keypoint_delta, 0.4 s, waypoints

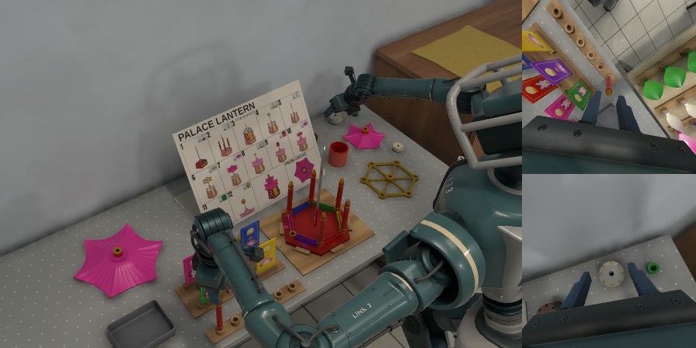R 268 1134 1532, -29 81 51, 88 1 48, 66. L -77 1019 724, 1 100 0, -27 0 -96, 29. Base. Camera 1175, 1 68 73, 100 -2 0

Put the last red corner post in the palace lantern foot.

R500500500 L502557500497500500496500500
